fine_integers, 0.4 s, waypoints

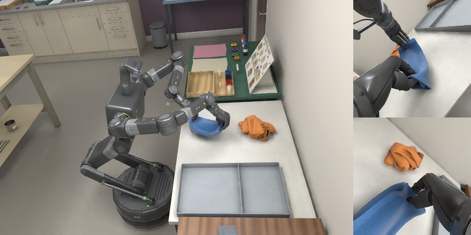R 632 -26 115, -13 0 -99, 99 5 -13, 3, tips 14 34 125, 22 52 126, 3 53 128, -13 47 121, -28 49 109. L 442 33 116, 14 -4 -99, -95 29 -15, 2, tips 15 -38 124, 22 -55 127, 3 -54 126, -13 -47 122, -27 -49 109. Base. Camera 750 -1432 1305, -21 76 -61, 98 17 -13
63199,-2613,11548,-21005,-22041,1421,300,1408,3434,12499,2215,5173,12611,348,5296,12781,-1262,4723,12136,-2784,4912,10909,44159,3328,11637,-18087,24503,-1783,166,1501,-3753,12427,2157,-5481,12660,345,-5355,12633,-1275,-4749,12152,-2728,-4913,10872,0,0,0

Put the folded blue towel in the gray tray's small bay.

65162,-8269,13448,-25448,-16438,1079,0,1944,7343,10587,1833,2947,11497,494,3779,11955,-1253,4683,12118,-2776,4908,10909,50856,5814,13511,-11956,28335,-2081,0,1922,-7237,10604,1964,-3218,11636,478,-4092,12005,-1292,-4787,12156,-2721,-4909,10873,-2,-6,-1
